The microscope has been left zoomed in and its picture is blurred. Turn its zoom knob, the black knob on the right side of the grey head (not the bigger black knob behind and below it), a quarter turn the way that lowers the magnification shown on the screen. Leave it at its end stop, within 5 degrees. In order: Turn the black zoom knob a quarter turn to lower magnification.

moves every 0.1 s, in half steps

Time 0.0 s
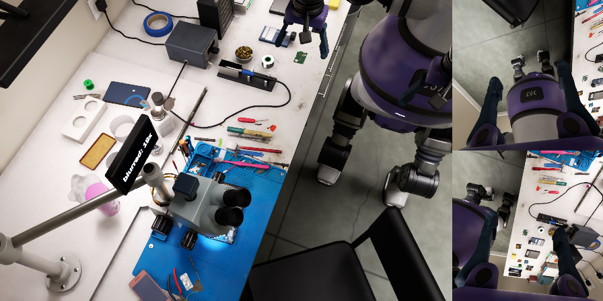C562 R531687418500600500408500539100e509634495 L594680366500600500408500538100e671633345

hold
hold
R499504493496500498500
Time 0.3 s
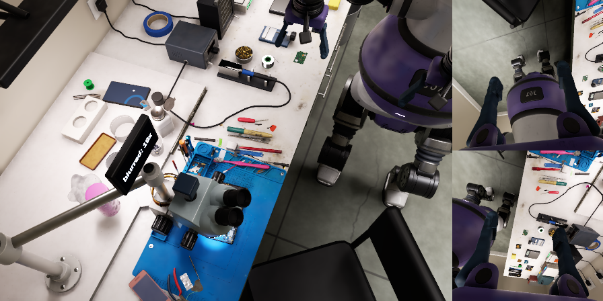C562 R531687418500600500408500539100e509634495 L594680366500600500408500538100e671633345

R497508483492502494500e496506503
R494514471485504491500e497508505
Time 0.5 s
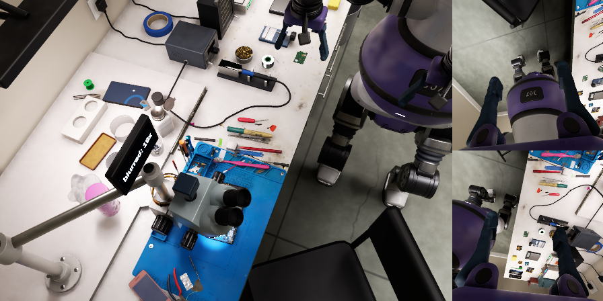C562 R531688416502600497408503539100e509635495 L594680366500600500408500538100e671633345

R491518458479506488500e495514506
R488522450474508486500e491522505
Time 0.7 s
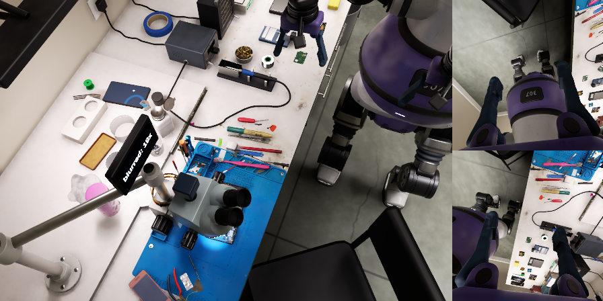C562 R530690411506599489409510541100e508636495 L594680366500600500408500538100e671633345

R481524441470510484500e489526508
R476524434466510484500e489528508
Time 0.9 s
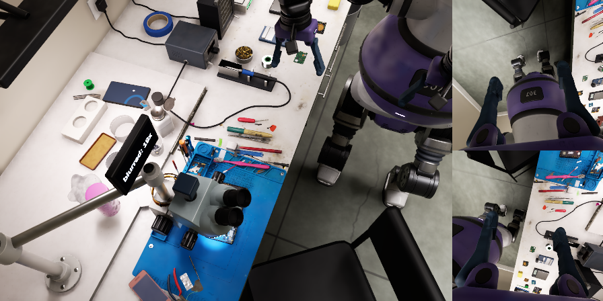C562 R528692405512597478412520542100e507639496 L594680366500600500408500538100e671633345

R469524428461512484500e489530508
R464524426457514484500e487536509
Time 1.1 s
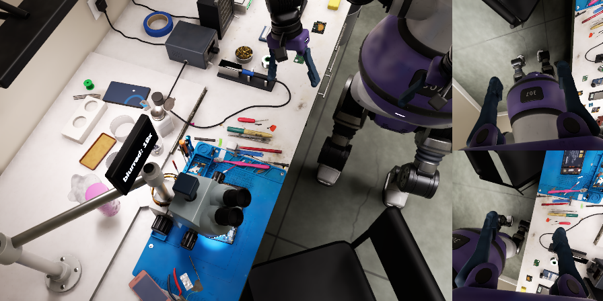C562 R525695397517592464415532542100e506642497 L594680366500600500408500538100e671633345

R458526425456516486500e487536509
R451526429455518488500e489536506
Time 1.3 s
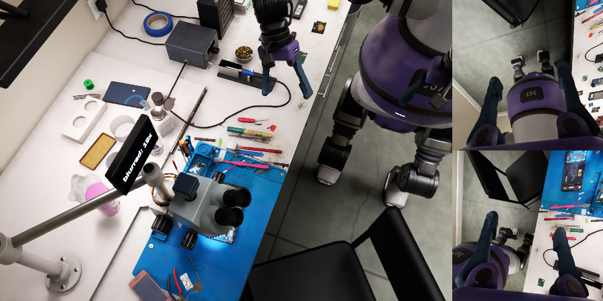C562 R520698389519583448420544541100e504646497 L594680366500600500408500538100e671633345

R445524433454518490500e489538506
R444524441454518494500
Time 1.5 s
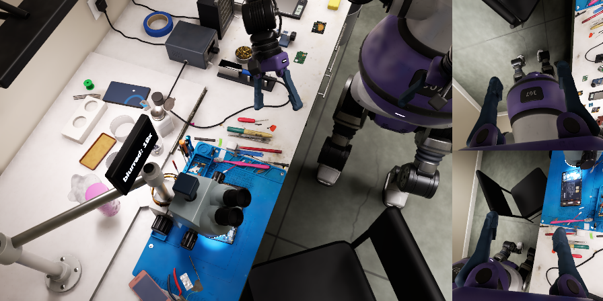C562 R514701381519572434425554538100e503651498 L594680366500600500408500538100e671633345

R444526450455520497500
R446526459459520498500
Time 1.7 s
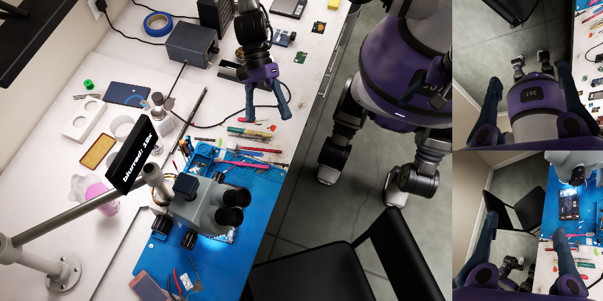C562 R508704376514560421428561533100e501655498 L594680366500600500408500538100e671633345

R448526469462518500500
R453526478464516501500
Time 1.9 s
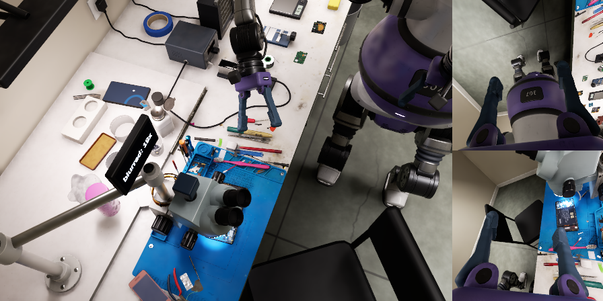C562 R502707372509548413430566529100e500658497 L594680366500600500408500538100e671633345

R460526486468516503500
R464524492471516504500
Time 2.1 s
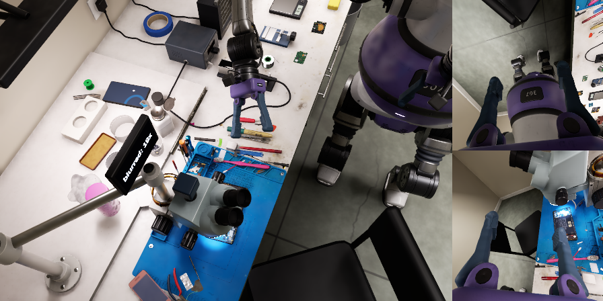C562 R498710370503537407431568524100e499663497 L593680366500600500408500538100e671633345

R470520497476512504500
R478516501480510504500
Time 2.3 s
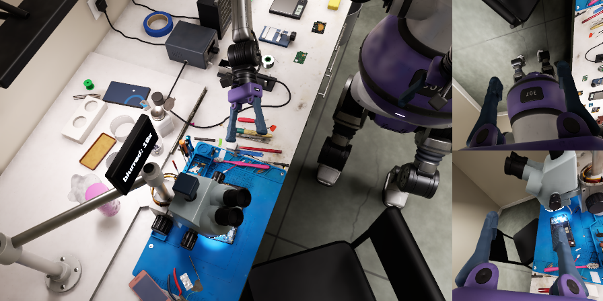C562 R495712370498528404431569521100e499666496 L594680366500600500408500538100e671633345

R483514503485508504500
R488512503488506503500
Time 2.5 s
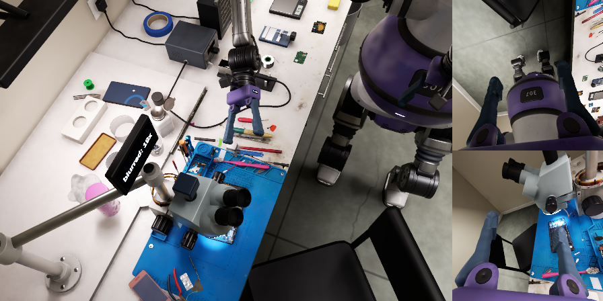C562 R493714370495522403431569519100e498667496 L594680366500600500408500538100e671633345

R492508503493504501500
R496504503497504501500
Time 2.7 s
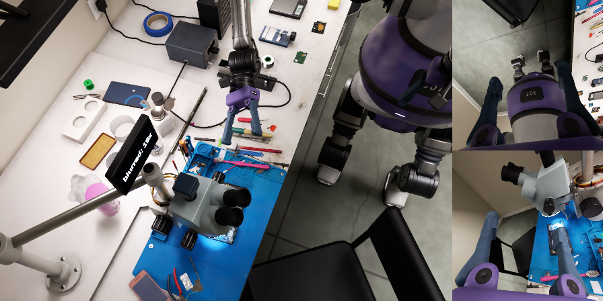C562 R492715370493518402431570518100e498667496 L594680366500600500408500538100e671633345

hold
R500500500500500500500
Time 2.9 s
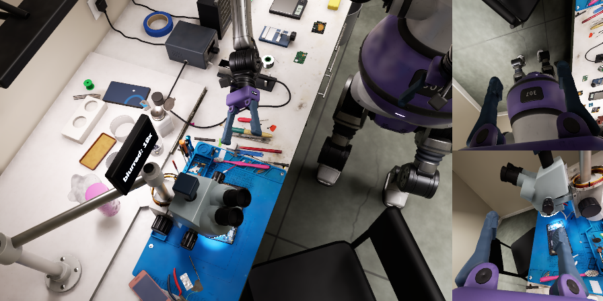C562 R492715371492518402430569518100e498667495 L594680366500600500408500538100e671633345

hold
hold
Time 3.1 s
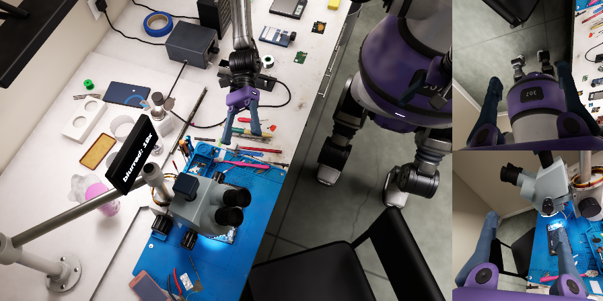C562 R492715370492518402430570518100e498667495 L594680366500600500408500538100e671633345

R491510487496506503470
R483518479492514503500
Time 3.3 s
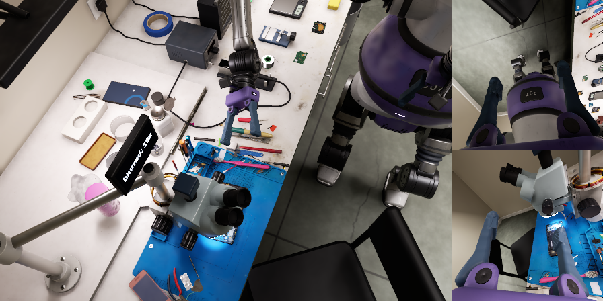C562 R491715369491517402430569519100e497669494 L594680366500600500408500538100e671633345

R485516484495510502500
R494506495499504502500
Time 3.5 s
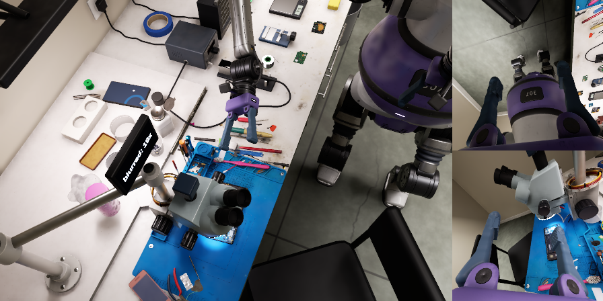C562 R489718367486514402431569520084e496673493 L593680366500600500408500539100e671633345

Re498494495 Le500498500
hold
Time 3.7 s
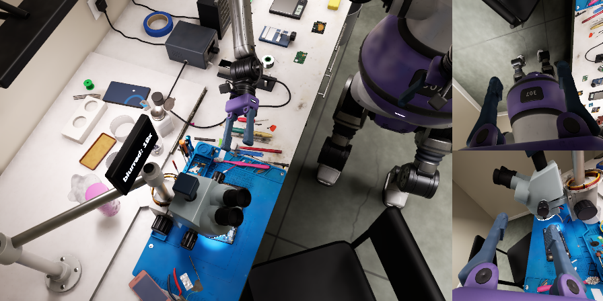C562 R489717367486514402430569520070e496672492 L594680366500600500408500538100e671633345

Re500490496
hold
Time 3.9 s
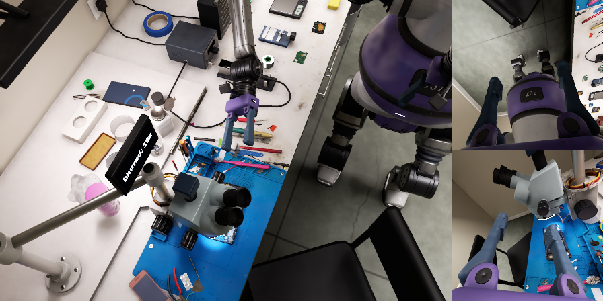C562 R489717367486515402430569520070e496671492 L594680366500600500408500539100e671632345

R499500502e497484492 Le499500502
Re498480490
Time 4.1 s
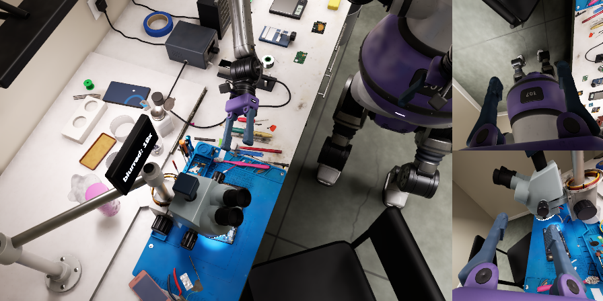C562 R489717367486514402430569520070e496670491 L594680366500600500408500538100e671632345

Re498480490
Re498478486
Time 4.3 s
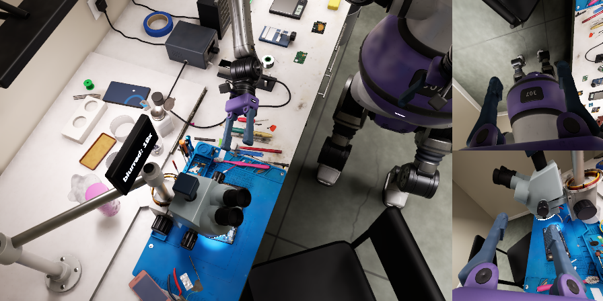C562 R489717367486515402430569520070e496668490 L594680366500600500408500538100e671633345

Re497474483
Re498468477
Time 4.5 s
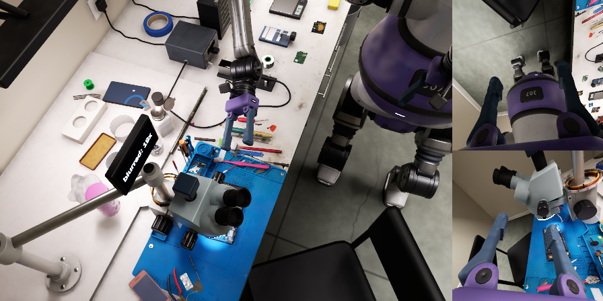C562 R489717367486515402430569520070e495665488 L594680366500600500408500538100e671632345

Re498462471
Re499454464
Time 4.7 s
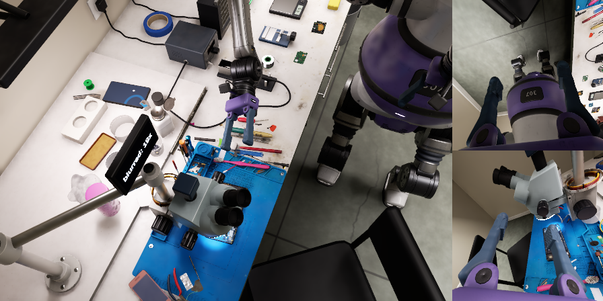C562 R489718367486515402430569520070e495661485 L594681366500600500408500538100e671633345

Re501450456
Re503448451
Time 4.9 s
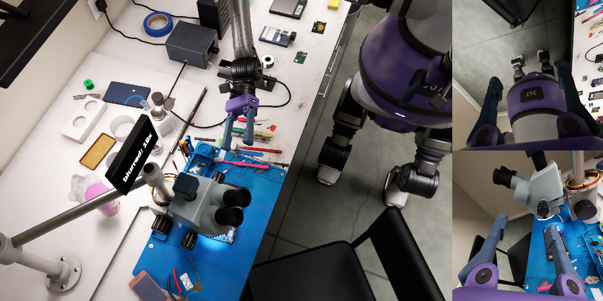C562 R489717367486515402430569520070e495655480 L594680366500600500408500538100e671632345

Re506448445
Re509448442
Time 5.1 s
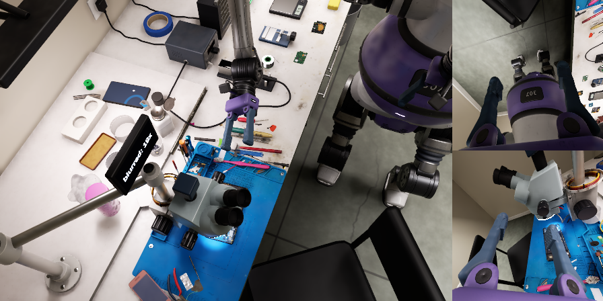C562 R489717367486515402430569520070e496649474 L594680366500600500408500538100e671632345

Re513450435
Re517454431
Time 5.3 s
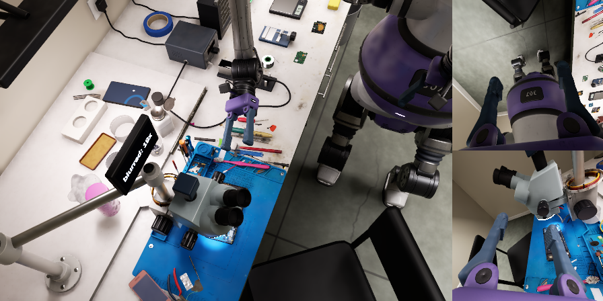C562 R489717367486515402430569520070e497644467 L594680366500600500408500538100e671632345

R500500500500500500492e520458430
R489510486495508502500e505492436
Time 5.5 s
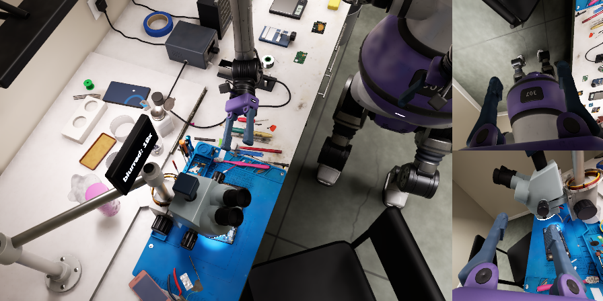C562 R489717367486515402430569520070e499639459 L594680366500600500408500538100e671633345

R470524464489522506483e484542449
R459530450485530508500e479566450
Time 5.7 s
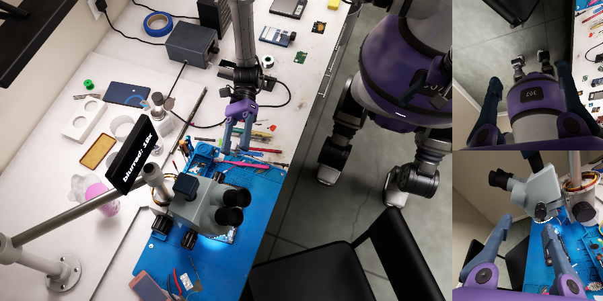C562 R486720363479510403431568522053e498643453 L594680366500600500408500539100e671632345

R457528445485532508492
R463520443488524508500
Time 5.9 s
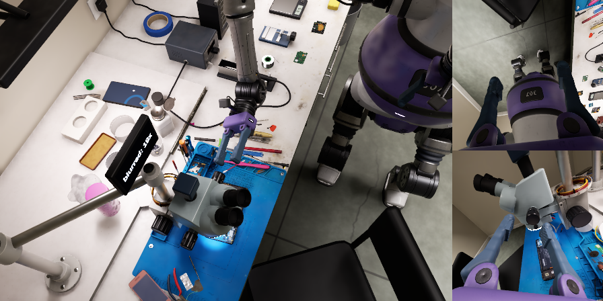C562 R482723357467503406431568526045e496650447 L593680366500600500408500538100e671632345

R469514444494514504495
R474508451
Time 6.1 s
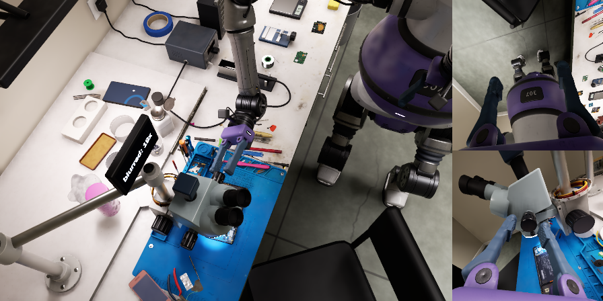C562 R478725351462500408432567528040e496655441 L594680366500600500408500538100e671632345

R482502463
R492500479
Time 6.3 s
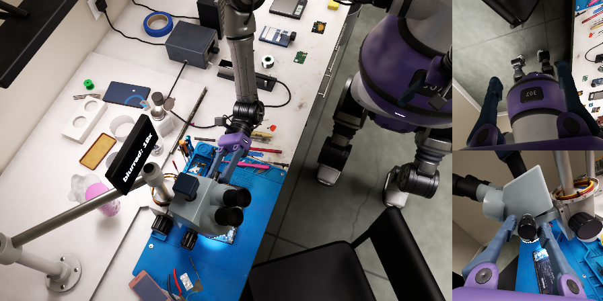C562 R476725347461500408432567529040e497656438 L594680366500600500408500538100e671632345

R497500492
hold
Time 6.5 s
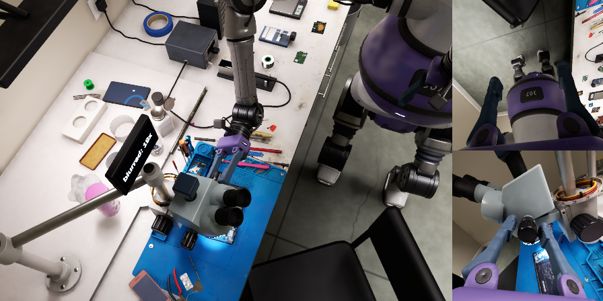C562 R476725346461500408432567529040e497656437 L594680366500600500408500538100e671632345

R500500500500500500486
hold
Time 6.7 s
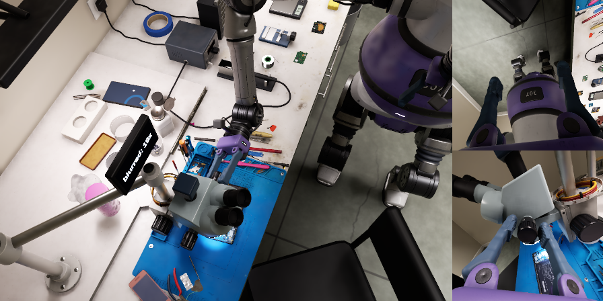C562 R476725346461500408432567529040e497656437 L594680366500600500408500538100e671632345

hold
hold
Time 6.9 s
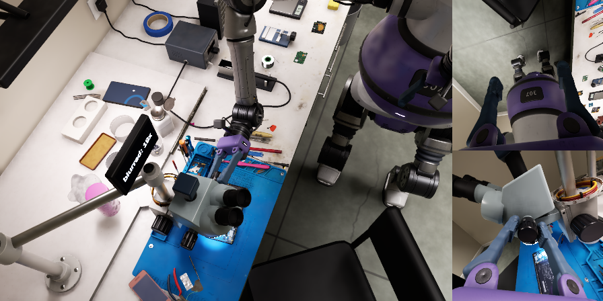C562 R476725346461500408432567529031e497656437 L594680366500600500408500538100e671632345

hold
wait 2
R499500502495500487500
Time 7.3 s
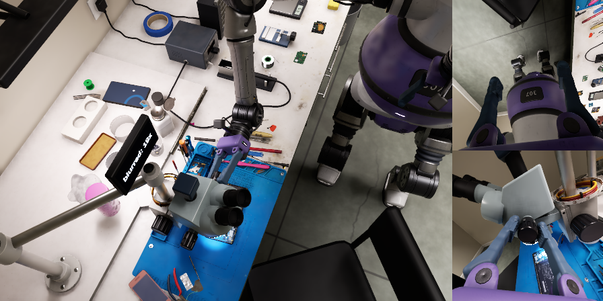C562 R476725346461500408432567529031e497656437 L594680366500600500408500538100e671632345

R499500502484500464500
R499500502474500437500
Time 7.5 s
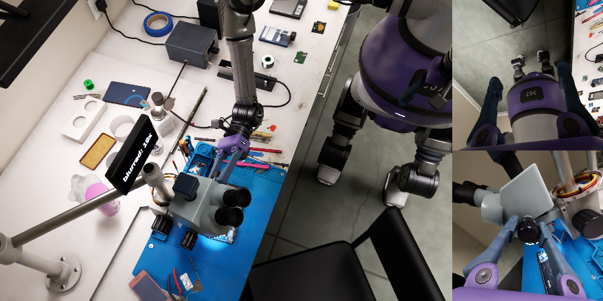C562 R476725346461500408441577525031e496657439 L594680366500600500408500538100e671632345

R499500502467500419500e487518533
R499500502463500410500e493512515
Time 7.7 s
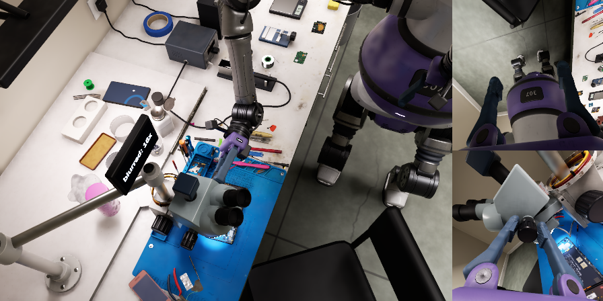C562 R476725346462500408467593514031e495659442 L594680366500600500408500538100e671632345

R499500502460500406500e498504504
R499500502462502407500e500500500
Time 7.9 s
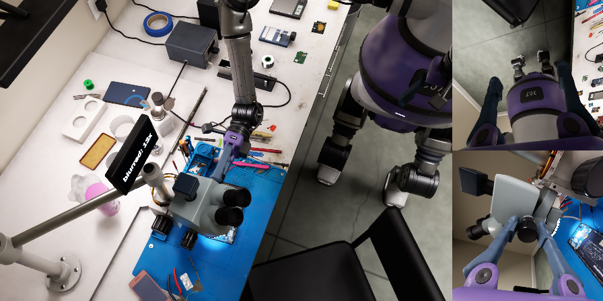C562 R476725346462500408502600499031e494660443 L594680366500600500408500538100e671632345

R499500502464502412500e500502500
R499500502468500426500e500500500
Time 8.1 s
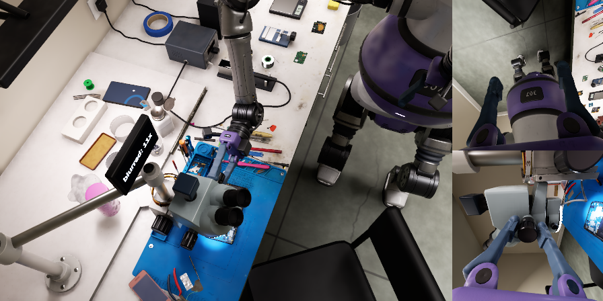C562 R476725346461501408535593486031e494660443 L594680366500600500408500538100e671632345

R499500502476500443500e500502500
R499500502482500458500e499502502
